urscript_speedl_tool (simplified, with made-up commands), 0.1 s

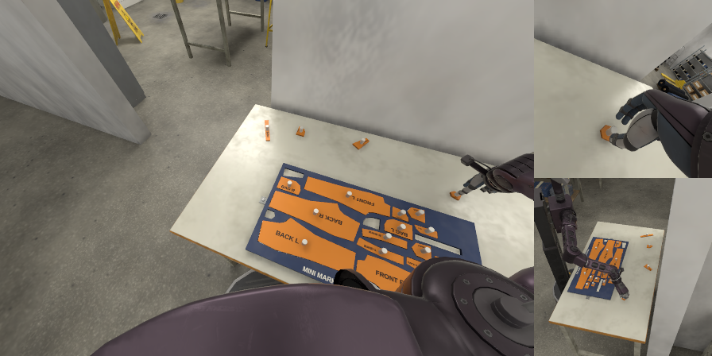R 595 498 274, 0 100 0, 85 0 53, 23, tips 12 22 105, 20 57 106, 6 57 105, -8 34 56, -18 33 50. Base. Camera 1343, 0 85 53, 100 0 0

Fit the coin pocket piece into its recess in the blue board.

speedl(in_tool([-0.002, 0.001, 0.044, 0.00, 0.00, 0.00]), a=5)
rq_move(206)
set_thumb([0.001, 0.060, 0.000])
set_index([-0.001, -0.059, 0.008])
set_middle([0.000, -0.059, 0.000])
set_ring([0.000, 0.000, 0.000])
set_little([0.000, 0.000, 0.000])
set_base([0.000, 0.000, 0.00])
